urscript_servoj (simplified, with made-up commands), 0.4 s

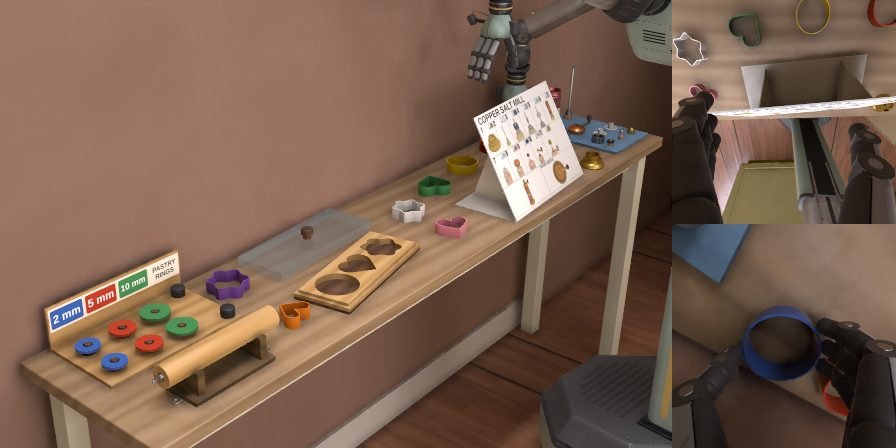R joints 76 4 -127 40 -53 18 -2, 638 -144 854, 0 1 -100, -74 67 1, 75, tips 0 -50 146, 23 39 147, 0 43 147, -23 39 147. L joints 125 46 -122 127 -71 15 -103, 430 226 1163, 0 0 -100, 0 -100 0, 126, tips 0 76 145, 23 -74 147, 0 -74 147, -23 -74 147. Torso joints 902. Base. Camera -1073 2181 1879, 66 -61 -43, -68 -73 0
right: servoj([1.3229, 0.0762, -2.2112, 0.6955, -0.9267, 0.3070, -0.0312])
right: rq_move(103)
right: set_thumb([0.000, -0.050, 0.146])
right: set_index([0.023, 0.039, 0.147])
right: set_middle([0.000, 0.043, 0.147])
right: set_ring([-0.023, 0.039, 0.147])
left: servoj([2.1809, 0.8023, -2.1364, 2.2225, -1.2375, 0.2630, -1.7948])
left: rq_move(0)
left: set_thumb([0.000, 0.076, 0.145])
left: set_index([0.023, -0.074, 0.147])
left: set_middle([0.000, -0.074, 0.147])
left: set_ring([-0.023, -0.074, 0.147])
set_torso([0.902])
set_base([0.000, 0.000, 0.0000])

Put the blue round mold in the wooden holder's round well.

right: servoj([1.3346, 0.0868, -2.2033, 0.7194, -0.9339, 0.2987, -0.0271])
right: rq_move(135)
right: set_thumb([0.000, -0.038, 0.145])
right: set_index([0.023, 0.033, 0.146])
right: set_middle([0.000, 0.031, 0.146])
right: set_ring([-0.023, 0.032, 0.146])
set_base([0.000, 0.000, 0.0001])
